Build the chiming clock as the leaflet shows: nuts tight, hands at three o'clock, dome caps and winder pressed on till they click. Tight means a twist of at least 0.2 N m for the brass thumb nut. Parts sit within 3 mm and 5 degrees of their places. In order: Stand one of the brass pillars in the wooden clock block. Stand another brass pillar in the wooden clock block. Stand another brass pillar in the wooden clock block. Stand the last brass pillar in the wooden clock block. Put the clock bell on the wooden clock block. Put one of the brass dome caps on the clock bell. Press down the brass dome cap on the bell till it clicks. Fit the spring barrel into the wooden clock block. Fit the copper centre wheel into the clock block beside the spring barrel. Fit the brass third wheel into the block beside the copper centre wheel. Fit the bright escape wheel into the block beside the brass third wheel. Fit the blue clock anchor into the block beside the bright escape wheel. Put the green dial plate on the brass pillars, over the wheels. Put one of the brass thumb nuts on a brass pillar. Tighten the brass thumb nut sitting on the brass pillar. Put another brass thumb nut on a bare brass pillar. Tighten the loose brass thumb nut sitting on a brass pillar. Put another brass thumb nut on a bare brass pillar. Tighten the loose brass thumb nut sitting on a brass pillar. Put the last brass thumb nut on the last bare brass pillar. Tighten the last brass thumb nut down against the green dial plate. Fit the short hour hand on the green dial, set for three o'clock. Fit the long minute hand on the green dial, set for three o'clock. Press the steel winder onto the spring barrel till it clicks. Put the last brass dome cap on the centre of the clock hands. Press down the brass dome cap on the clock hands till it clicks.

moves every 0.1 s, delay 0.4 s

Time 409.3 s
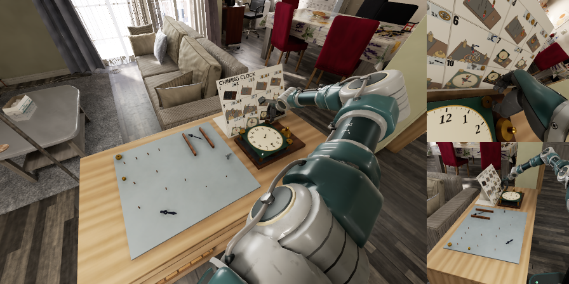C548 R575640419501600505511495599025t513529623i524569626m506569625r490540566l478539559e583551320 E451547

R493500512t502504499
R500499512t500506499
R505499511t499505499
R510499508t498504499
R513499503t497503500
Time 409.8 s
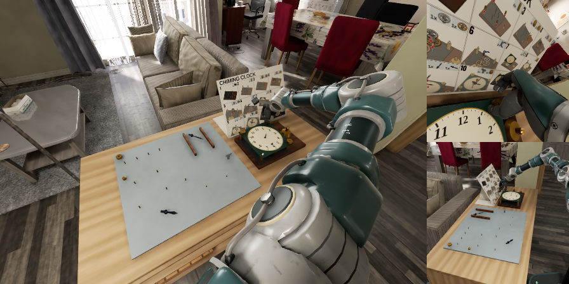C548 R568641419501600505511495599036t517518625i524569626m506569625r490540566l478539559e582552322 E451547

R515499497t495502500
R515499492
R511499487t494498500
R506500483t495495501
R500500482t496493501
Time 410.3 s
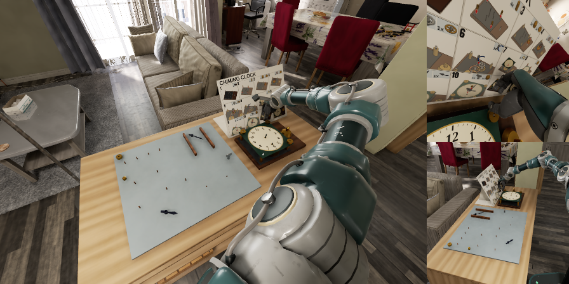C548 R571641424501600505512495599029t519525624i524569626m506569625r490540566l478539559e580557323 E451547

R494501483t498492501
R487501487t500493501
R485500491t502495501
R483499498t505497501
R485499504t505500500
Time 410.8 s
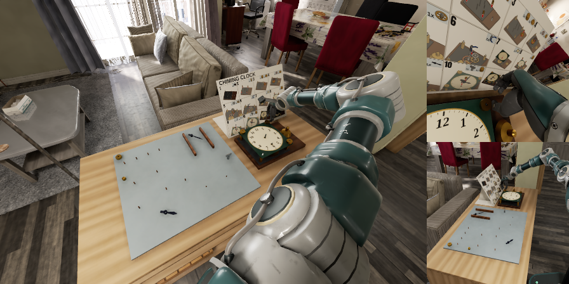C548 R576640419501600505512495599026t512528624i524569626m506569625r490540566l478539559e582552321 E451547

R488499509t506504500
R493499512t504507499
R499499513t502508499
R505499512t500508499
R510499508
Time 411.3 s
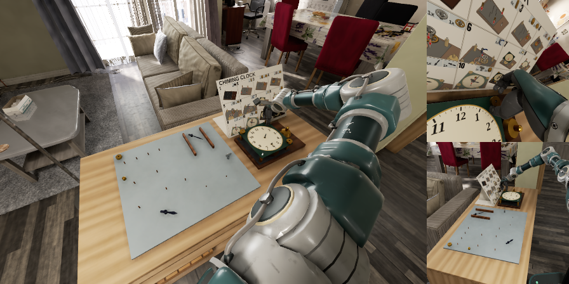C548 R569641417501600505511495599037t513517625i524569626m506569625r490540566l478539559e583551321 E451547

R513498504t498503499
R514499497t497501500
R513500492
R510500487t497497501
R505500484
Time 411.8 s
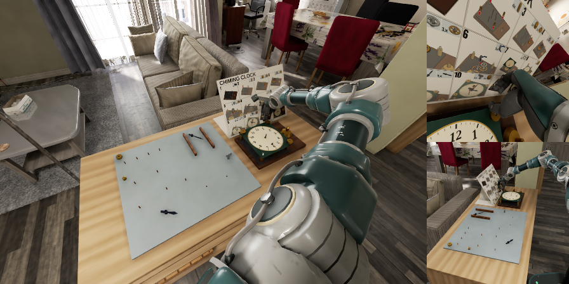C548 R570641424501600505511495599028t518526624i524569626m506569625r490540566l478539559e580556323 E451547

R499500482t497492501
R493499484t499492501
R487500486t501491501
R485499490t503494501
R488500491497500501500t505497501
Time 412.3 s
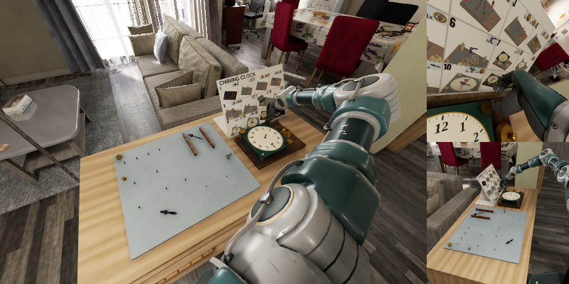C548 R576640421501600505511495599023t515531623i524569626m506569625r490540566l478539559e582553322 E451547

R494500492495500501500
R498500494496500501500t502502500
R499500496498500500500t500503499
Rt500503499
hold
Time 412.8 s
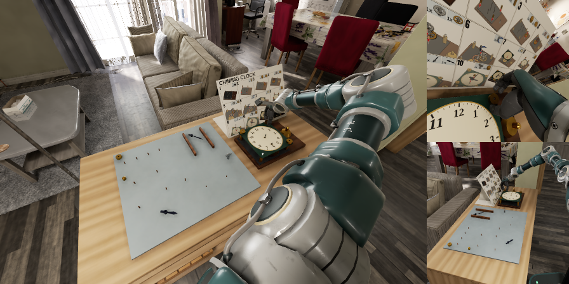C548 R572641416501600505511495599034t513520625i524569626m506569625r490540566l478539559e583549320 E451547

Rt500501500
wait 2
R499499499
R499499499500499500500
R499499498500491500500
R499499497500482500500
R500498498500478500500e504511498
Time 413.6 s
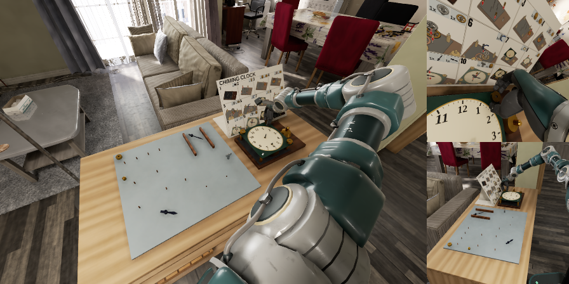C548 R571641414500600500511500599030t515524624i524569626m506569625r490540566l478539559e583549320 E451547

R499498499500477501500
R497499499500476501500
R498499499500473500500e500518503
R498498499500471500500
R497497499501469501500
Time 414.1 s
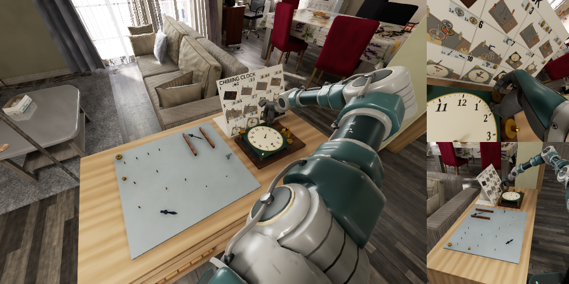C548 R572641414501600499492501600030t515524624i524569626m506569625r490540566l478539559e584550320 E451547

R498497499501474501500
R498497499501485500500
hold
R499498498500499500500
hold
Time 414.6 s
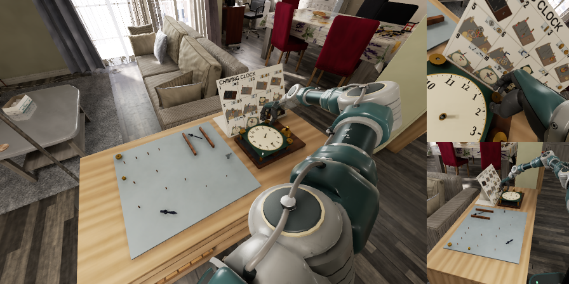C548 R571641414500600499452501588030t515524624i524569626m506569625r490540566l478539559e583557321 E451547

hold
hold
hold
R500500497t499501500
R501501497t499503500i500496499m500498500
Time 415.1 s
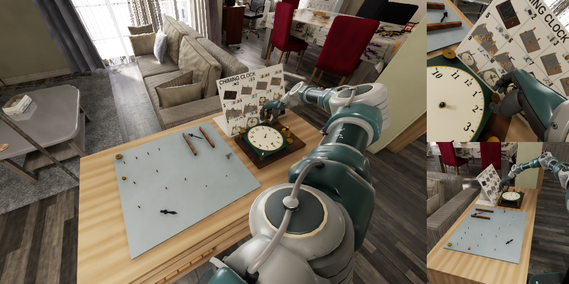C548 R571640414500600500436500577030t515524624i524569626m506569625r490540566l478539559e581559323 E451547

R501501497t500505500i500494499m500495500
Ri500494500
Rt500499500m500495500
Ri500496500m500495500
Ri500499500m500495500
Rt500507499i500497499m500498499
Rt501517496i499493498m500495497r500501498l501500498
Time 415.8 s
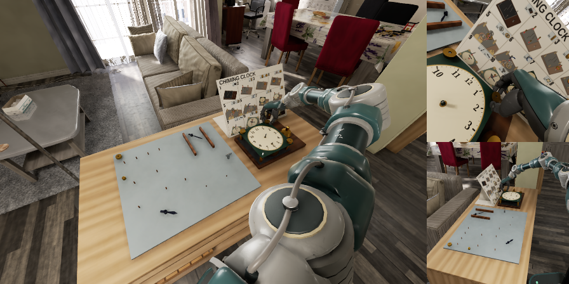C548 R571641414500600500437500577024t515527624i524565625m506566625r490540566l478539559e581559323 E451547

Rt502525492i498489496m500491495r500500497
Rt502522493r500500497l501500497
R499498498500501500500t501516495i498492497m500492496r500500497
R499498498500508500500m499492497r500500497l501500497
R499499498500515499500r500500497
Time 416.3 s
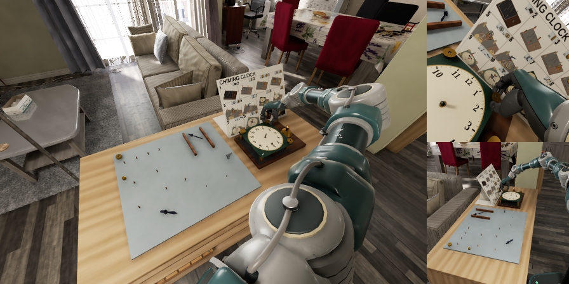C548 R571641414500600500437500577019t515527624i524561625m506562625r490540565l479539559e581559323 E451547

R500499498500519499500r500500497l500500498
R500499498500520500500r500501497l500500498
R500499498500520500500
R500499498500520500500i499493498r500501498l500501498
R501499498500520499500t504517495i499492497m500491496
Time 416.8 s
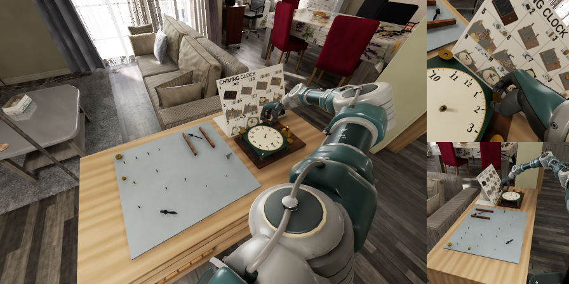C548 R571641414500600500445501583018t514529624i523560625m506562625r490540560l480539555e583557321 E451547

R501499498500520499500t505519494i499491497m500489495r499501499l500501499
R501499498500521500500t505522493i498490497m500488495l500501499
R501499498500521500500t505523492i498489496r500501499
R500500498500521500500t506523492m499487494r500502499l500501499
R501500498500520499500
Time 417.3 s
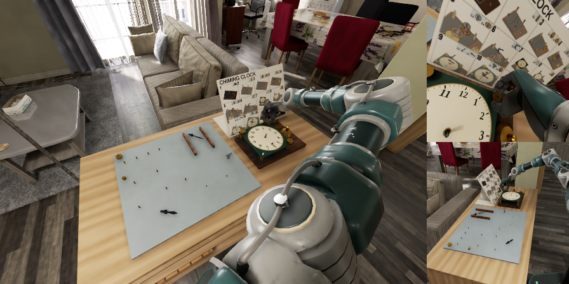C548 R571641414500600500476500597018t513529624i523560625m506563625r490541557l479540552e585553319 E451547

R501499498500521499500
R501499498500521500500
R501499498500521500500
R501499498500519499500t509522492
R501499498500513499500
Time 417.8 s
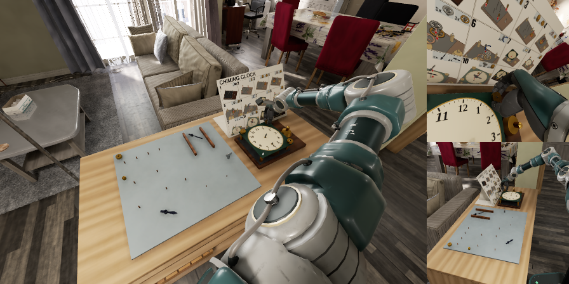C548 R571641414500600500510500599017t512529624i524559625m506563625r490543556l478541551e585550319 E451547

Rt511522492
hold
hold
R502499498t505511497i498495498m500493497
Rt499500500i500499500m500499500
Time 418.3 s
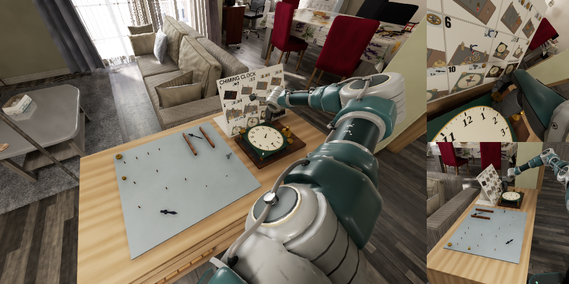C548 R571641414500600500540500592016t511530623i525559625m506563625r490543556l478542550e583552321 E451547

Rt499499500i500501500m500501500
Rt500499500i500502500m500501500
R502499498t500499500i500502500m500502500
Rt500498500i499502500m500503500
Rt500496500i499502500m500503500
hold
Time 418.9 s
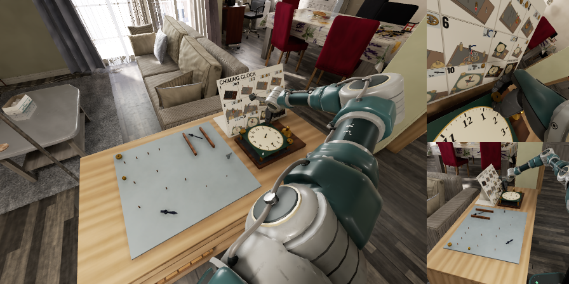C548 R571641414500600500541500591018t511528624i525560625m506564625r490543556l478542550e583552321 E451547

Rt500499500
Rt502500500i500503500m500501500r500499502l500499501
Rt503501500i500503500r500498506l501498505
Rt503500501i500503500r500499504l500499504
R499499498t502500501m501501500r500497504l501499506
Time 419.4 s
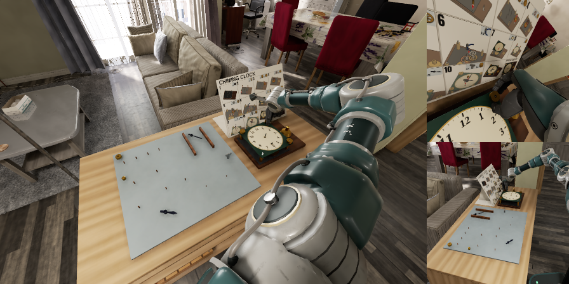C548 R572641414500600500542500591027t511524624i524565625m506568625r490543556l478542550e583552321 E451547

R498498499i499501500r500498504
R497497499t501500500l501499504
R497498499r500500502l500500502
Rr500500502
hold
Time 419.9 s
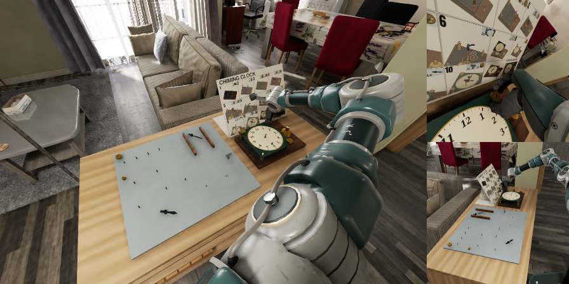C548 R571641414500600500541500591029t514524624i524568625m506569625r490541561l478540555e583552321 E451547

Rt500503500i500498500m500498500
Rt500505500i500496500m500495500r500501501
Ri500496500
Rt500505500i500496500m500495500
R499499499500501500500t500499500i500496500m499500500
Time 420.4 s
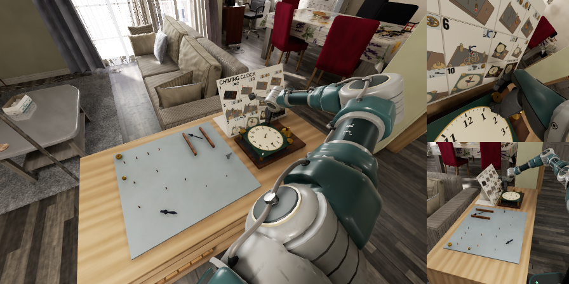C548 R571640414500600500541500591030t515524624i523569625m507569625r490540565l478539559e583552321 E451547

R499499499500507500500t500499500i500496500m500501500
R499499499500513500500t501506499i500499500m500497499
R500499498501516500500t502516496i499495498m500492497r500500497l501500498
R500499498501516500500t502516496i499494498m500491497
R500499499500516500500t501517495i499493498m499490497r500500497l501500497
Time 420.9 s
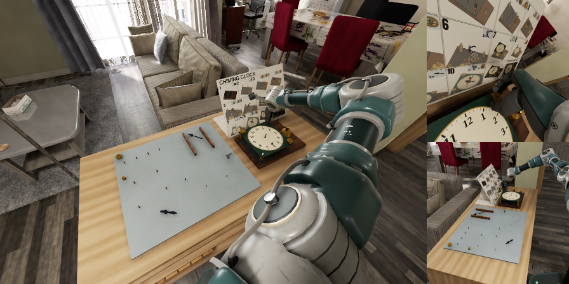C548 R571640414500600499543500590023t515527625i524563625m506566626r490540566l478539559e583553321 E451547

R500498499500517499500t501516495i499492497m499489496r500500497
R500498498500517499500r500500497l501500498
R501498498500516500500t503517494r500500497l500500498
R501498497500510500500t504519493i498493498m500487495r500500497l500500498
Rt505522492i498492497m499486494l500500498
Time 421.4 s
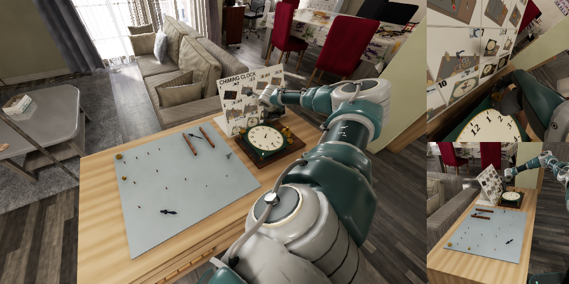C548 R570640414500600500564500577017t515531624i524562625m507566626r490540563l479539557e581556323 E451547

Rt506523492i498491497m499485494r500501497l500501498
Rl500501498
Rt504517495i499493498m500488496
Rt501506498i500498499m500496498r500499501l500499501
R502499497t500499500i500501500m499500500
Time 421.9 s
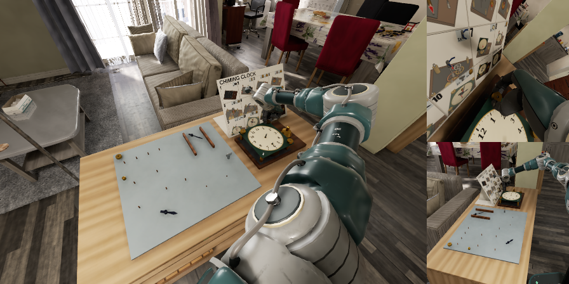C548 R570640414500600500578500562016t513532624i524560624m506566626r490540559l479539553e578560325 E451547

R502499497t500499500i499501500m499501500
Rt500498500i499502500m500502500
Rt499498500i500502500m500503500
Rt499497500i500503500m500504500
Rt499497500m500502500
hold
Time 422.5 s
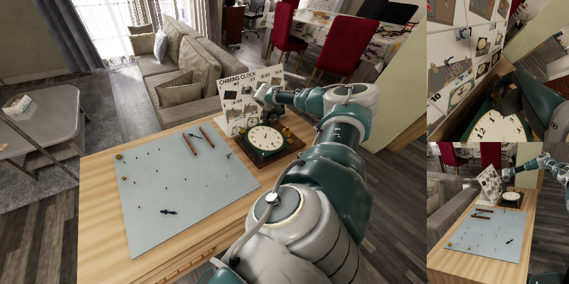C548 R571640414500600500578500562020t514529624i524563625m506567626r491540558l478539553e578559325 E451547

Rt501498500i500502500m500499500r500500502l501500502
Ri500502500m500499499r500501505l500500502
Rt502499500i500502500l500501504
Rr499501503l500500503
R499497498t501497500i500504500m500502500r499500502l500500504
R497488498t501493500i500507500m500506500r500500502l500500502
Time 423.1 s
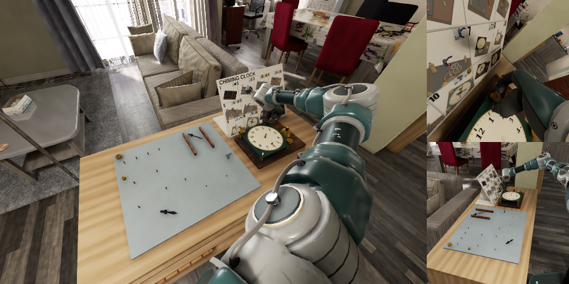C548 R571640414500600500578500562028t513525624i524567625m506571626r491540559l479539554e578559325 E451547

R492479497500498500500
R476482492500493500500t500496500r500500501
R458492488500488500500
R448500486500485500500
R445502486500484500500
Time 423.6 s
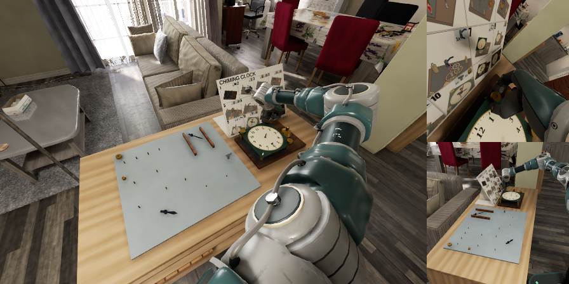C548 R570639414500600500578500562035t515522624i524572625m506572625r490541565l478539559e579559325 E451547

R444502485500483501500
R444501485500483501500
R445501485500483500500
R445501485500484500500
R444501485500484501500
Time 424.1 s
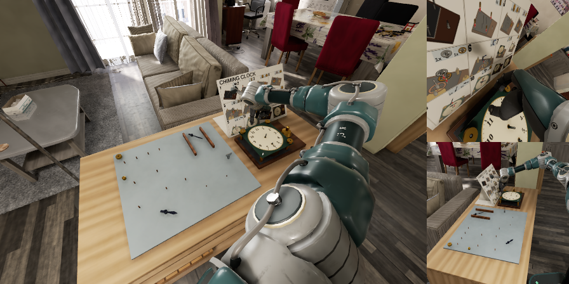C548 R551635409501600500564500577042t515518624i524575625m506576625r490541565l478540559e579558325 E451547

R445501485499484501500
R445501485500483500500
R445500485500483500500
R444500485500484500500
R444501485500484501500e475516511
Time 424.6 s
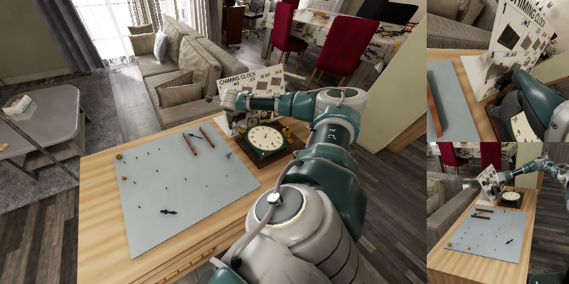C548 R525636403500600500542500591042t515518624i524575625m506576625r490541565l478540559e574564328 E451547

R444501485500483501500
R446500485500483500500
R446500485500484500500
R445500485500484500500
R444499485500484501500
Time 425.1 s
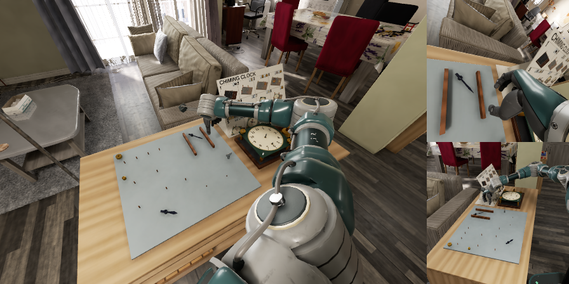C548 R494637395500600500511500599042t515518624i524575625m506576625r490541565l478540559e564573333 E451547

R445499485500483501500
R445499485501483501500e466510505
R445499485501484500500e463506505
R445499485500484500500e461507503
R445499485500484500500e460508501
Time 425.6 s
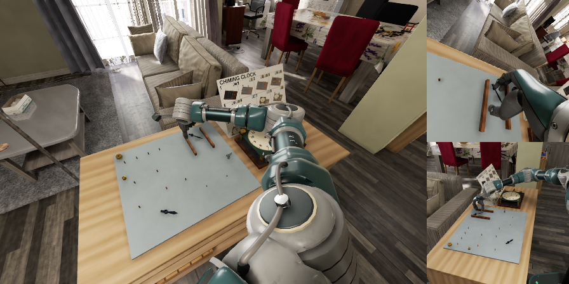C548 R466637388501600499482501598042t515518624i524575625m506576625r490541565l478540559e549581337 E451547

R445499485500484501500e459507499
R445499485500484501500
R445500485500483501500
R445502485501483500500
R446504485501484501500
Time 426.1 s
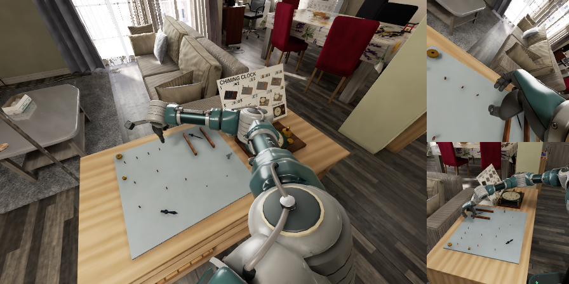C548 R438637382501600499454501589042t515518624i524575625m506576625r490541565l478540559e530585339 E451547

R446508485500484501500
R448510485500485501500
R451511486501486500500
R465515490501490500500
R480517494501494501500
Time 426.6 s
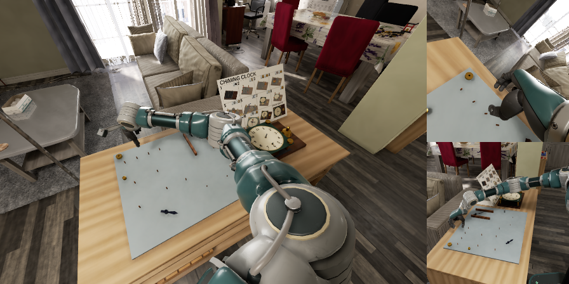C548 R409638375501600500430501572042t515518624i524575625m506576625r490541565l478540559e507587336 E451547

R494513497
R500505498500499501500
hold
R501499499
hold
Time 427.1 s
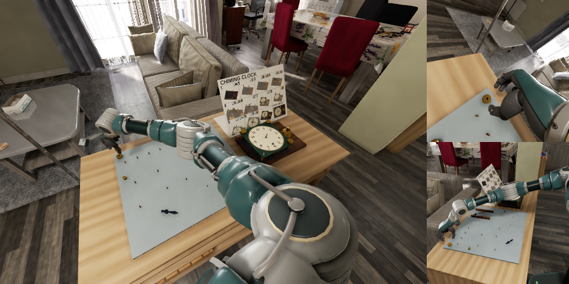C548 R389644370501600500417501556042t515518624i524575625m506576625r490541565l478540559e486588328 E451547

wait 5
R501499499
hold
hold
hold
R501507498t500505500i500496500m500495500
R502514498
R502518498t500501500i500499500m500499500
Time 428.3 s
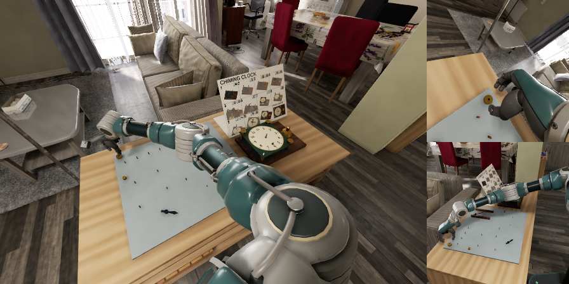C548 R388647370500600500417500555042t515518624i524575625m506576625r490541565l478540559e486589327 E451547

R501516499t500505500i500499500m500499500
R501515499t500501500i500499500
R500512498t500503500m500498500
R500507498t500499500m500499500
R501502498e497497500
Re498496501
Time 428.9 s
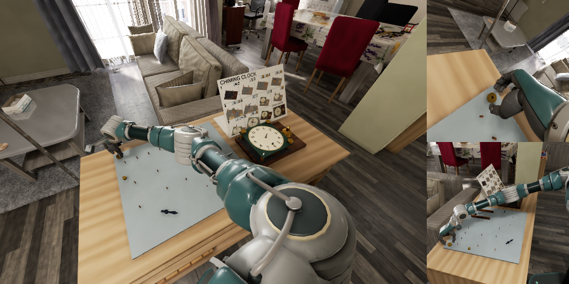C548 R389652370500600500417500555036t515522624i524573625m506572625r490541565l478540559e485591325 E451547

Rt500502500i500498500m500498500
Rt500504500i500496500m500495500
Rt500504500
Rt500504500i500496500m500495500
Rt500504500i500496500m500495500
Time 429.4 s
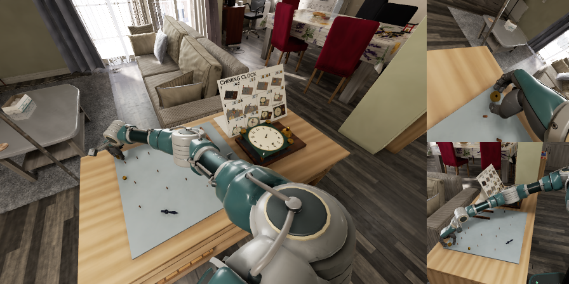C548 R389657370500600500417500555033t515523624i524571625m506571625r490541565l478540559e484592325 E451547

Rt500504500i500496500m500495500
Rt500499500i500496500m501500500
Rt500504499i499499500m500498499
Rt501511497i499497499m500496498r500500498l501500498
Rt501516495i499495498m499494497r500500497
